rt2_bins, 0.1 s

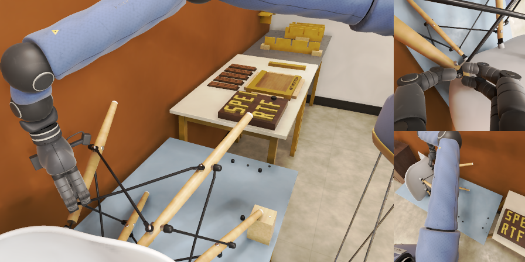R 946 -49 354, -15 4 -99, -52 84 12, 8, tips 0 -16 158, 15 14 160, -15 15 160. Base. Camera 686 528 889, -5 -86 -51, -100 6 0

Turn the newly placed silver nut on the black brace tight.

0 129 127 128 127 128 165 241 128 128 128 128 128 128 128 128 128 128 128 128
